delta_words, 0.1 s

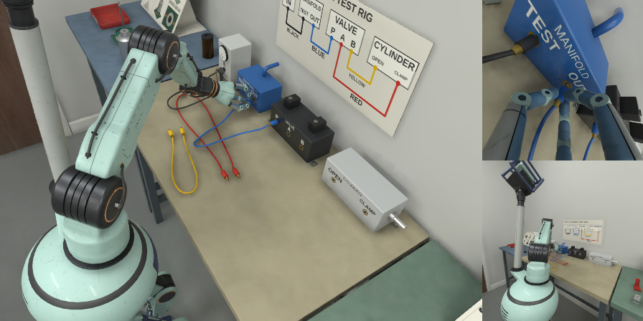R 41 872 1132, 77 55 33, 60 -43 -68, 11, tips 0 -16 146, 8 6 143, -10 10 145. Base. Camera 924, 2 73 68, 100 -2 0

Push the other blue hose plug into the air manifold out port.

R right 2 down 1 tipright 1 close 11t500505498i498500500m506493496 B500500500
